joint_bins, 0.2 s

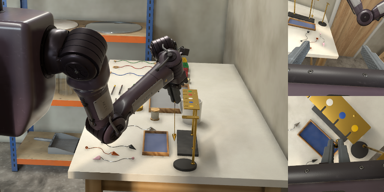R joints 32 -1 32 96 -63 -109 -122, 572 -389 204, 34 -21 -92, -53 -85 0, 9. L joints 69 65 -93 94 -23 61 -119, 461 129 216, -13 -98 -17, -96 8 28, 110. Torso joints 769. Camera -949 -570 750, 93 18 -33, 20 -98 3

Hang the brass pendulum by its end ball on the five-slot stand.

128 129 131 128 128 128 125 13 128 128 128 128 128 128 128 255 128
